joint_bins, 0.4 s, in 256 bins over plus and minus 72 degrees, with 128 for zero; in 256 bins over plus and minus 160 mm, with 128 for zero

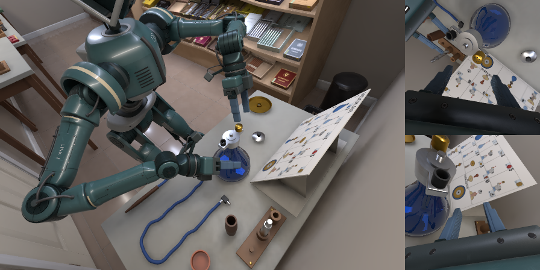R joints 25 72 -39 124 -131 26 -29, 494 -219 185, 74 51 -43, 63 -32 71, 44. L joints 89 14 -75 95 -103 78 -104, 486 -78 276, 30 -40 -87, 13 92 -37, 76. Torso joints 327. Base. Camera 575 -519 722, -31 55 -77, 93 36 -11

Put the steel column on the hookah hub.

169 111 111 111 140 182 71 101 99 146 139 147 110 96 180 177 128 128 128 128
